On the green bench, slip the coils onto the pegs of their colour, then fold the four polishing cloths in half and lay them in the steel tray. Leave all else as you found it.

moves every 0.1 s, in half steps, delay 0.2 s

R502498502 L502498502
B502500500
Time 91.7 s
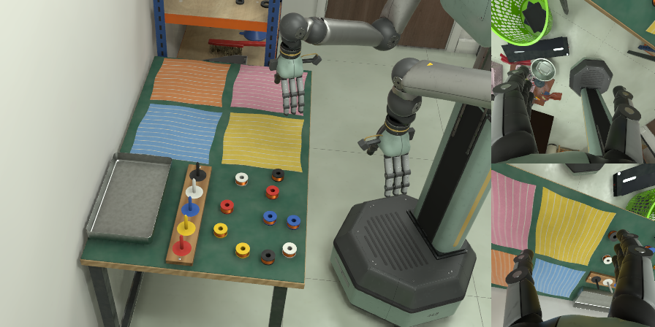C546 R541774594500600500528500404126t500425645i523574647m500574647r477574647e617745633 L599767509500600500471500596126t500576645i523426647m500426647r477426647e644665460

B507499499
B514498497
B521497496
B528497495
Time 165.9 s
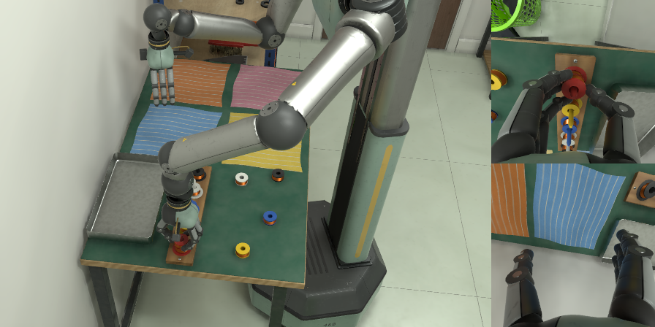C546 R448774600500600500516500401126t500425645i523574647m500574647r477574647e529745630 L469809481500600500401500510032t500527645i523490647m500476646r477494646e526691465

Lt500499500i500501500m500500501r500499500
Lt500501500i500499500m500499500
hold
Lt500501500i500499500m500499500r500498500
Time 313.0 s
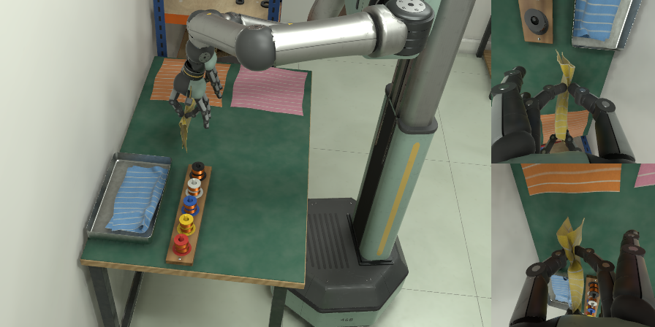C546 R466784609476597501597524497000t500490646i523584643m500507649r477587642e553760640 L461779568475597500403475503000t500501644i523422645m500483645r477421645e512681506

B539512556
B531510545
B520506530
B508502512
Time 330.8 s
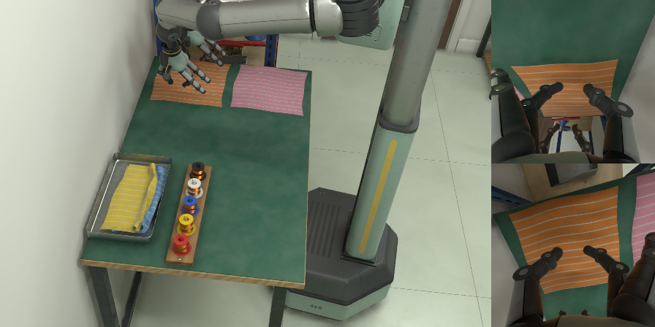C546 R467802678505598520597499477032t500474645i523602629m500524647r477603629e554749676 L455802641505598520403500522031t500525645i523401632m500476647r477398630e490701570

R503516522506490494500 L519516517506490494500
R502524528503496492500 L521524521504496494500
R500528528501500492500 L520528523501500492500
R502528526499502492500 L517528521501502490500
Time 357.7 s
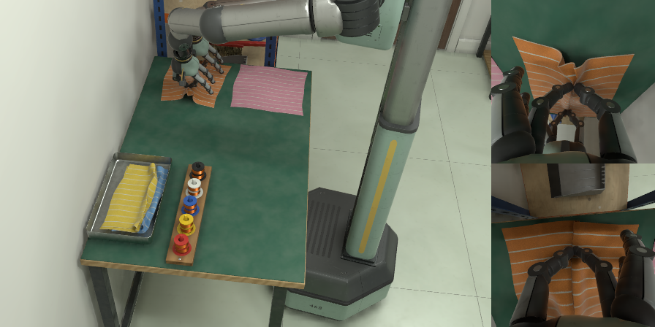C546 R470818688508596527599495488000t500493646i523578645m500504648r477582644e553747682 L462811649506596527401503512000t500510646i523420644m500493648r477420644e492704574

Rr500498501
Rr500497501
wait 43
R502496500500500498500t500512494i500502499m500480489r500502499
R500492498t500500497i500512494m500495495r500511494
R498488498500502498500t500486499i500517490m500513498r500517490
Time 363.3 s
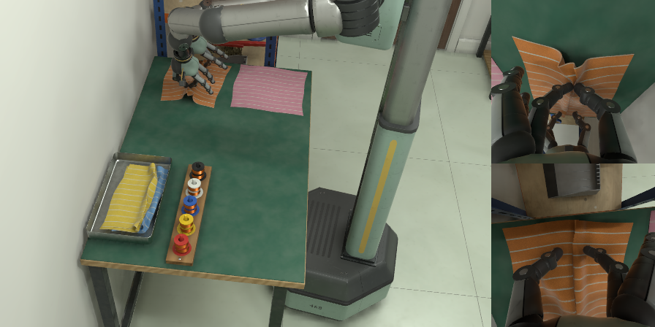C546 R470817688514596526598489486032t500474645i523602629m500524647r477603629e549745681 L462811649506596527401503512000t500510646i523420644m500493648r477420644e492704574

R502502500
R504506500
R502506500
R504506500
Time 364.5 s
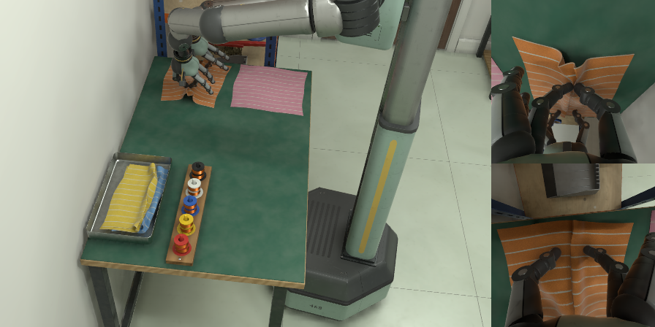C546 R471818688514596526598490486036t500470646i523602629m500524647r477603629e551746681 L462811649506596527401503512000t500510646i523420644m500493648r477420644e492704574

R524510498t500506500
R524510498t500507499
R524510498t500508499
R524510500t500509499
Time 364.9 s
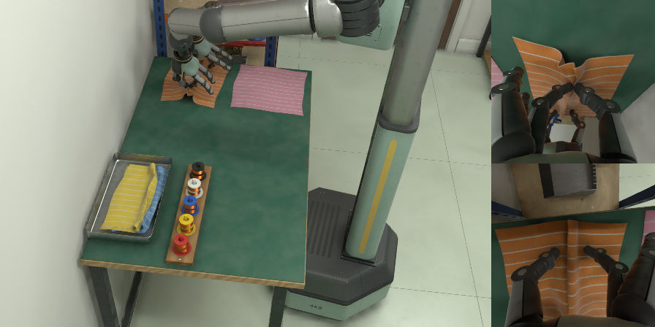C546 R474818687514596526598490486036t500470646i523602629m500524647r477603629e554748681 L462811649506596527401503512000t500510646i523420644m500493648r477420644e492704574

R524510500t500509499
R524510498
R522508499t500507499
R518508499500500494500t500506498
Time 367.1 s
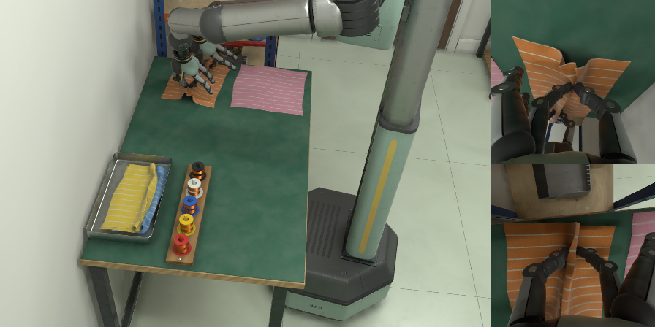C546 R478817687515595526598488486003t500488645i523602629m500508647r477603629e558751680 L462811649506596527401503512000t500510646i523420644m500493648r477420644e492704574

Rt500507499
Rt500506498m500490496
Rt500511495i500496503m500483492r500497503
Rt500516492i500494505m500475487r500494505
Ri500494505r500494505
Rt500516492i500494505m500475487r500494505
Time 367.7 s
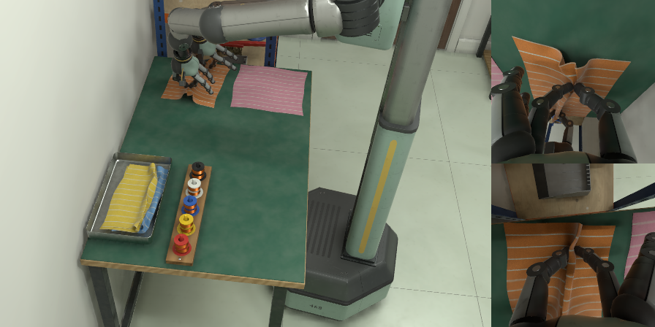C546 R478817687515595526598488486000t500491646i523600631m500507649r477601630e558751680 L462811649506596527401503512000t500510646i523420644m500493648r477420644e492704574

Ri500494505r500494505
Ri500493505r500494505
Ri500493504r500494504
hold
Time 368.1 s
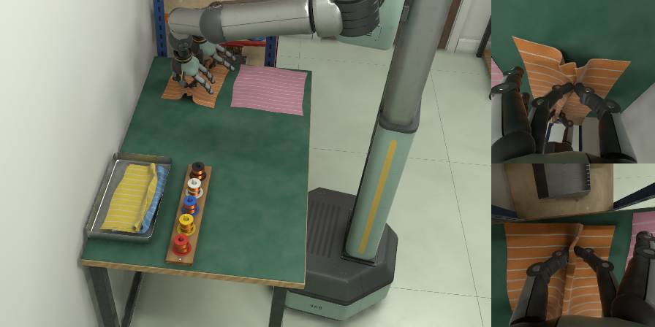C546 R478817687515595526598488486000t500491646i523594637m500507649r477594636e558751680 L462811649506596527401503512000t500510646i523420644m500493648r477420644e492704574

Ri500495503r500497502
R502494500500498502500i500493504r500496502 L502494498
R502486500500498504500i500493504 L504488498500500502500
R502480498500500506500r500497502 L506484496
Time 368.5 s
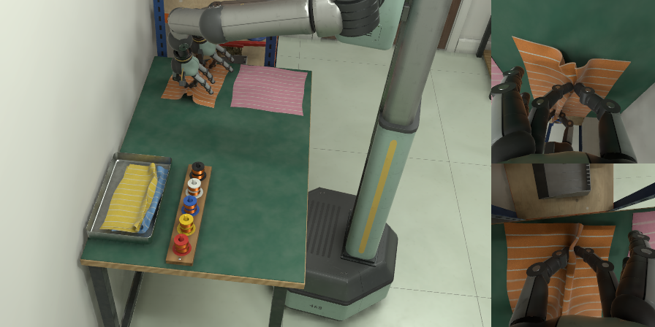C546 R478817687515595526598488486000t500491646i523586641m500507649r477589640e558751681 L462811649506596527401503512000t500510646i523420644m500493648r477420644e492704574

R504478498500500506500i500497501r500496502 L508482495498498502500
R504478498500498506500 L508482497
R502478500500498506500i500498501r500498501 L506482498500500502500
R502478500500498504500i500498501r500498501 L506484496e497500492
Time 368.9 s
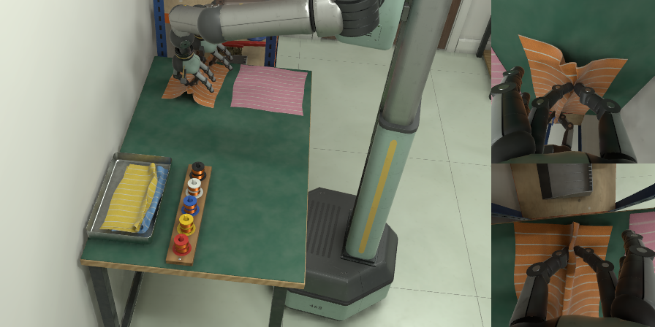C546 R478813687510596526599493487000t500491646i523579644m500507649r477583643e561753681 L463807649504596526401502511000t500510646i523420644m500493648r477420644e490702571

R502478498500498504500r500498501 L506484496e498500496
R502478498500498506500 L508484495498500502500e498496498
R502478500500500506500 L506482498
R504480500498500504500r500499500 L508484497
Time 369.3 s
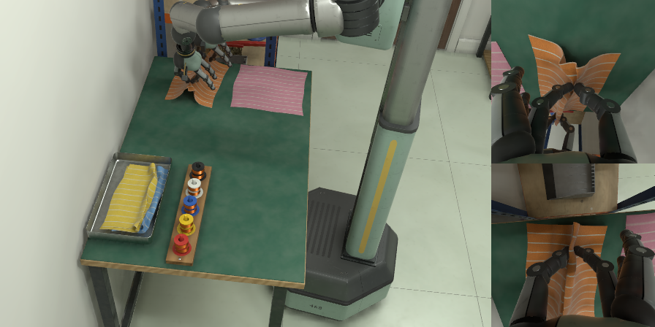C546 R478808687506596526599497489000t500491646i523578645m500507649r477581644e563754680 L464804648503596526401500511000t500510646i523420644m500493648r477420644e490701569

R502482498498498504500 L506486498
R502488498r500498500 L504490498
Rr500498501
hold
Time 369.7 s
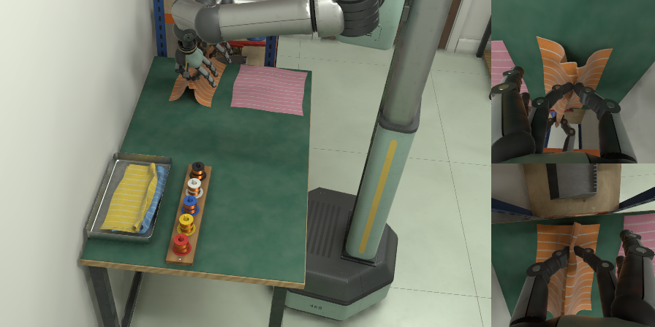C546 R478805687503597526599500489000t500491646i523578645m500507649r477579644e565755680 L465801648503597526401500511000t500510646i523420644m500493648r477420644e489699567

hold
L502498498500500502500
hold
hold
R502496500500500502500
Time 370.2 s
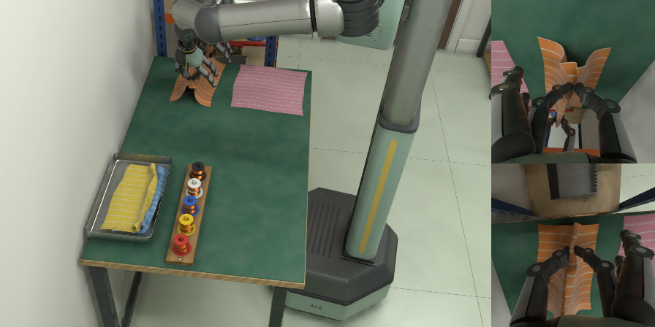C546 R478805687503597526599500489000t500491646i523578645m500507649r477578645e565755680 L465801648502597526401499511000t500510646i523420644m500493648r477420644e489699567

L502498500
R502498500
hold
hold
hold
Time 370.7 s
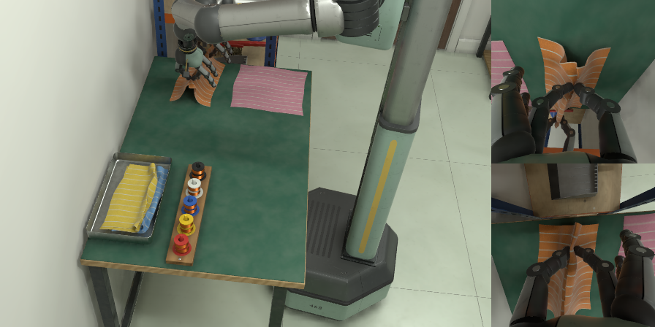C546 R478805687502597526599501489000t500491646i523578645m500507649r477578645e565755680 L465801648502597526401499511000t500510646i523420644m500493648r477420644e489699567

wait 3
R502506500500500498500 L502504500
R502514500500500496500 L502510500500500498500
R502518500502502496500 L502512500
R502518500502502496500 L502512500
R504518500500502496500 L504512500502500498500
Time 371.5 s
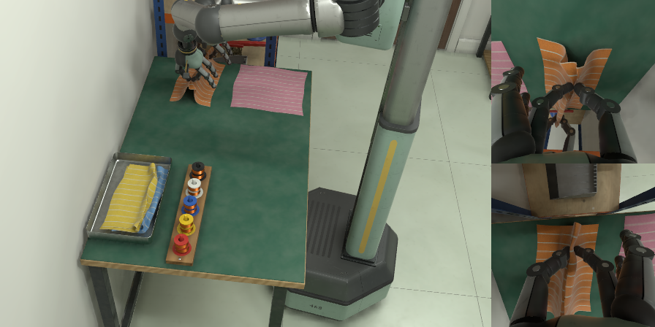C546 R478807687504597526599499489000t500491646i523578645m500507649r477578645e564754680 L465803648503597526401500511000t500510646i523420644m500493648r477420644e489700568

R504518500500502496500 L504512500
R504518500500500496500 L502512500
R502518500500500496500 L502512500
R502516500502502496500 L502512500502500498500
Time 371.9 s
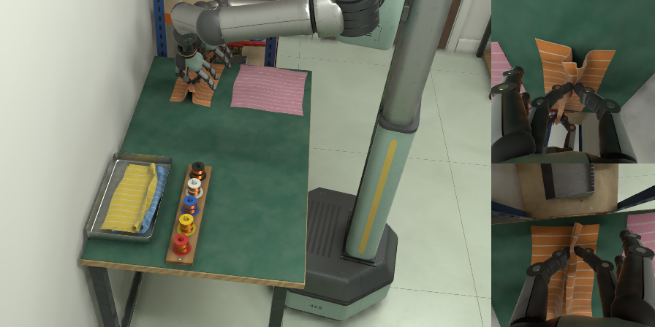C546 R479811687508596526599495488000t500491646i523578645m500507649r477578645e563753680 L465806648504596527401501511000t500510646i523420644m500493648r477420644e490702569

R504516500502502496500 L502512500
R504516500500500496500 L502510500
R502514500500500496500 L504508500
R502508500 L502504500
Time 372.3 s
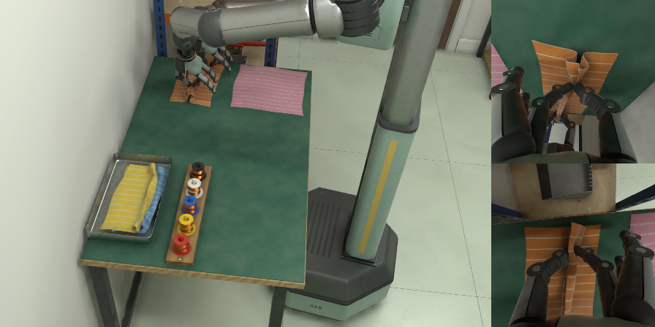C546 R479816687512596526599491487000t500491646i523578645m500507649r477578645e560752681 L465809649505596527401502511000t500510646i523420644m500493648r477420644e491704570

hold
L502498498
hold
hold
R502498498
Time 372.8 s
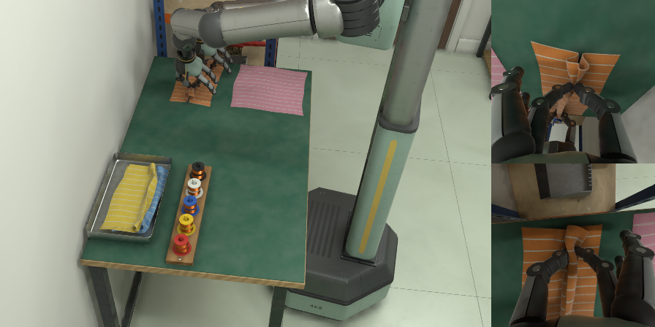C546 R479817687513596526599490487000t500491646i523578645m500507649r477578645e559752681 L465810649505596527401502511000t500510646i523420644m500493648r477420644e491705570

R498492498 L500498500
R496486500 L498496500
R494484500 L498496498500502500500
R492484499 L498496498
R490488499 L498496500500500500500
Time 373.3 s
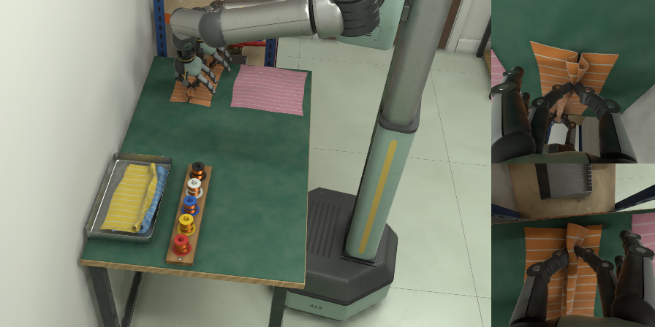C546 R478816688513596526599490487000t500491646i523578645m500507649r477578645e559751681 L464810649505596527401502511000t500510646i523420644m500493648r477420644e491705571

R488490501 L498496500
R488496501 L498496500
R488500501 L498496498
R488502501 L498496498
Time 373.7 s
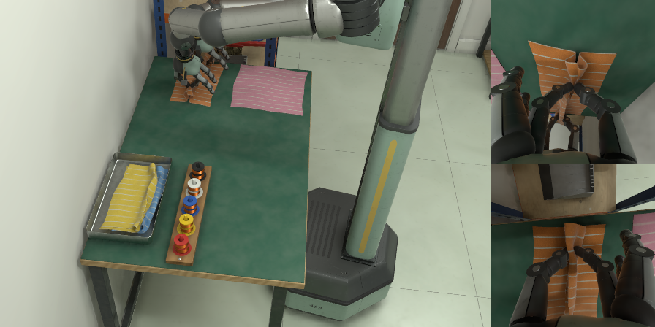C546 R475814688513596526599490487000t500491646i523578645m500507649r477578645e556749681 L463810649506596527401503512000t500510646i523420644m500493648r477420644e491704572

R492502499 L498496498
R496500498
R500498500 L502498500
L502498500
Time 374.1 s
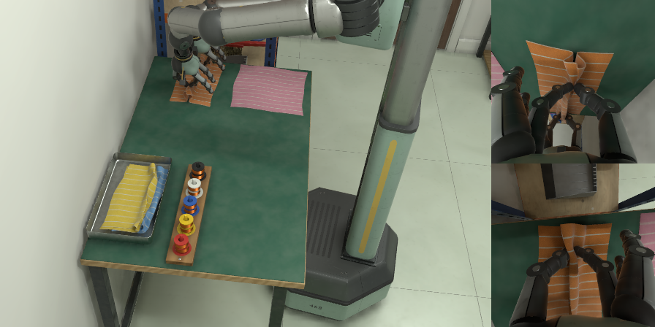C546 R473815688513596526599490487000t500491646i523578645m500507649r477578645e553747681 L462809649506596527401502512000t500510646i523420644m500493648r477420644e491704572

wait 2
Rt500511494i500502499m500480489r500502499
R504500498t500493499i500512494m500502497r500512494
R506500498t500471500i500520488m500528499r500519488
Rt500469500m500537499
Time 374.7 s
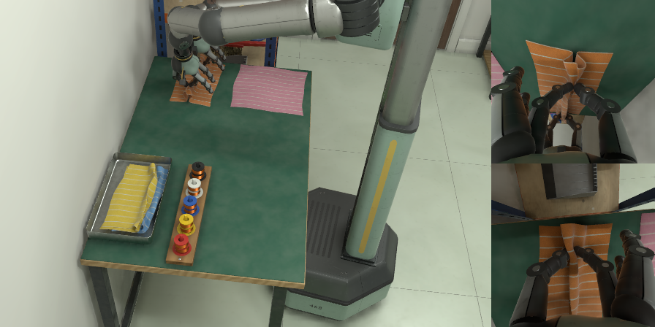C546 R473815688513596526599490487000t500490646i523579645m500507648r477579645e553747681 L462809649506596527401502512000t500510646i523420644m500493648r477420644e491704572

R506498500500500502500t500469499i500512491m500534500r500513491
Rt500482499i500508493m500518499r500509493
R506498500t500490499i500506495r500506495
hold
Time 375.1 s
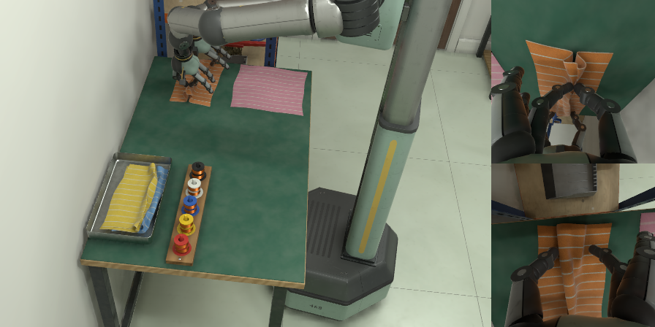C546 R474815688512596526599491487062t500461646i523598633m500540647r477598633e555748681 L462809649506596527401502512000t500510646i523420644m500493648r477420644e491704572

R506500498
R506500498
hold
R506498500500500502500
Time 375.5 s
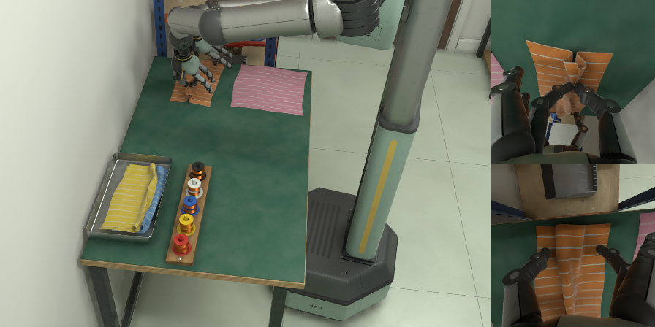C546 R474815688512596526599491487072t500455645i523603629m500544647r477602629e555749681 L462809649506596527401503512000t500510646i523420644m500493648r477420644e491704572

hold
R506500500
hold
hold
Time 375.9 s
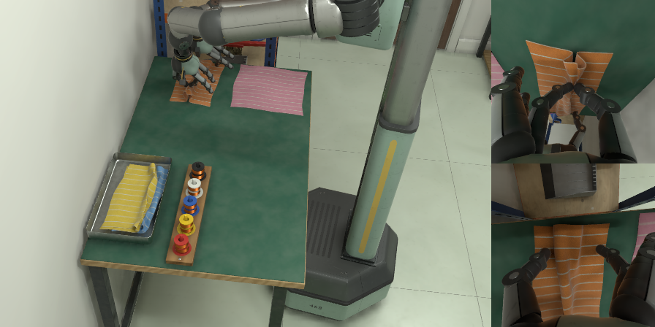C546 R475815688511596526599492487072t500454645i523603629m500544647r477602629e556750681 L462809649506596527401502512000t500510646i523420644m500493648r477420644e491704572

R504498498
R506498498
R508498499
R506500500500500502500
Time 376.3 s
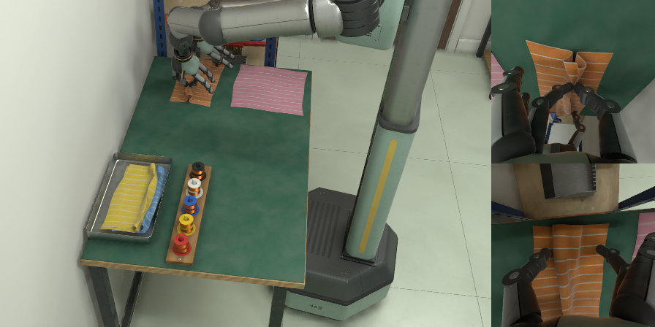C546 R475816688511596526599492487072t500454645i523603629m500544647r477602629e557750681 L462809649506596527401503512000t500510646i523420644m500493648r477420644e491704572

R506500500
hold
R504498500
R504498500
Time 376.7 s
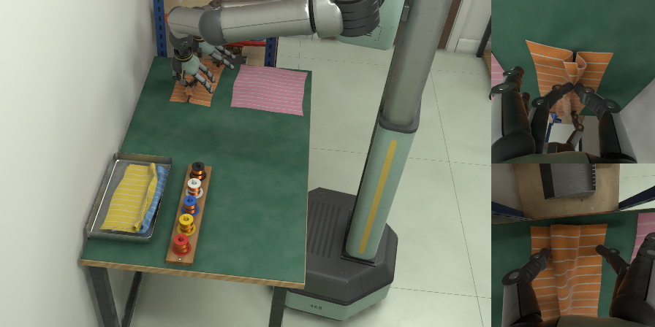C546 R476816688511596526599493487072t500454645i523603629m500544647r477602629e558751681 L462809649506596527401502512000t500510646i523420644m500493648r477420644e491704572

hold
hold
R500502498
R496504498500500498500
R494504498500500496500
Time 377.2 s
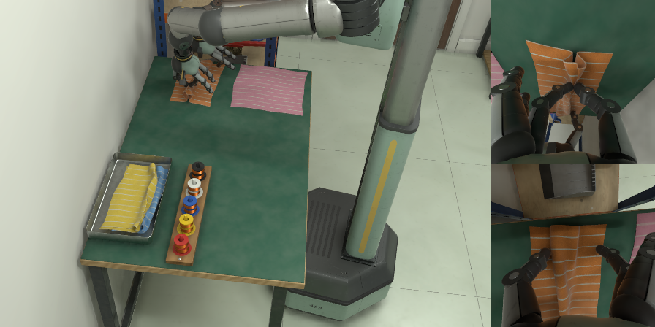C546 R477816688511596526599493487072t500454645i523603629m500544647r477602629e558751681 L462809649506596527401502512000t500510646i523420644m500493648r477420644e491704572

R494504498
R498506498
R500504498
R498504498
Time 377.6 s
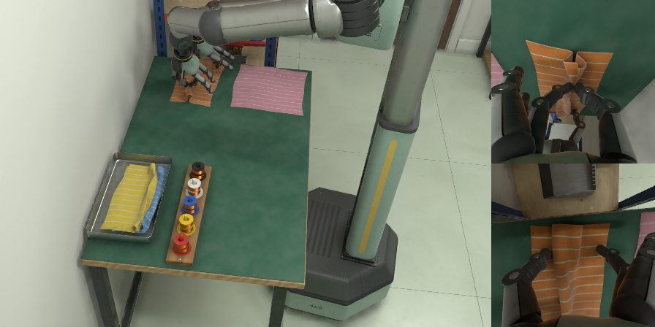C546 R475818688513596526599491487072t500454645i523603629m500544647r477602629e555749681 L462809649506596527401503512000t500510646i523420644m500493648r477420644e491704572

R494504498500500498500
R490504499
R488504501
R486504501t500494500
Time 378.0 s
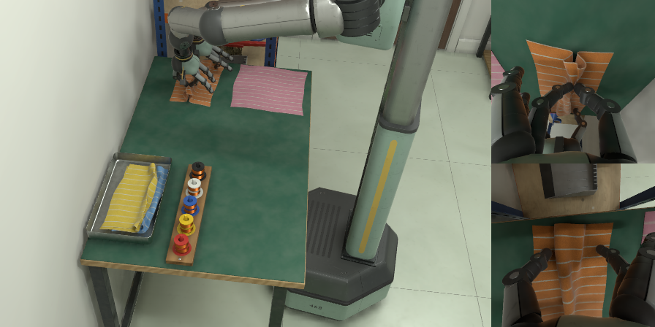C546 R474818688513596527599491487069t500458645i523603629m500544647r477602629e553747681 L463809649505596527401502512000t500510646i523420644m500493648r477420644e491704572

R486504501t500492500
R486504499t500490501
R486504499t500489501
R486504501t500487501
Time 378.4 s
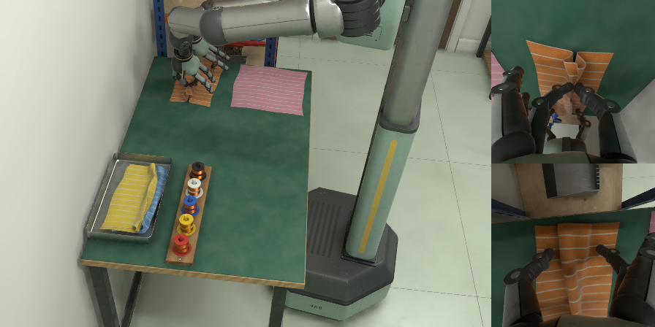C546 R471818688513596527599491487066t500461644i523603629m500544647r477602629e550745681 L462809649506596527401502512000t500510646i523420644m500493648r477420644e491704572

R486504501t500487500
R486504501t500486500
R486504501t500486500
R486504501
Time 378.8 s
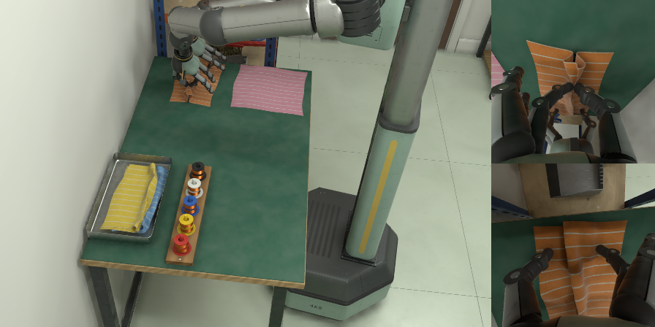C546 R467818688512596527599491487069t500458645i523603629m500544647r477602629e545741681 L463809649506596527401502512000t500510646i523420644m500493648r477420644e491704572

R488504501t500488500
R492500501
R494496500
R498492500
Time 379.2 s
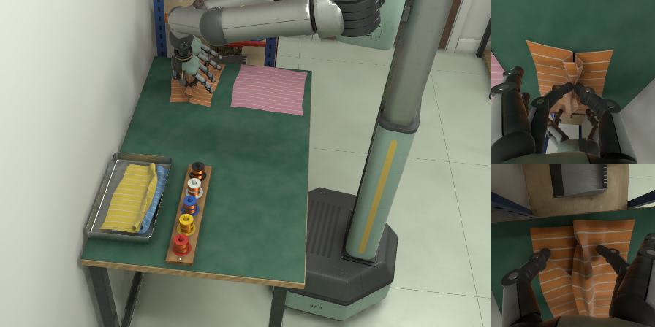C546 R464818688512596527599491487073t500453645i523603629m500544647r477602629e542738680 L462809649506596527401502512000t500510646i523420644m500493648r477420644e491704572

R504488500500502498500t500496500
Rt500503500
R504494498t500508500
Rt500508500
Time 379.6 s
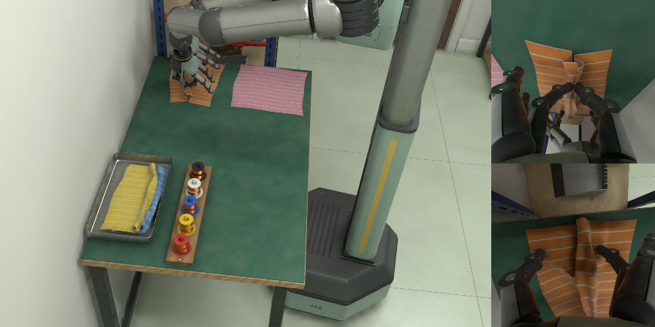C546 R463817689514596526598490486081t500445645i523603629m500544647r477602629e541737680 L462809649506596527401503512000t500510646i523420644m500493648r477420644e491704572

Rt500506500
R504498500t500501500m500499500
R510498499500498502500t500503500m500495500
R516500499t500503500
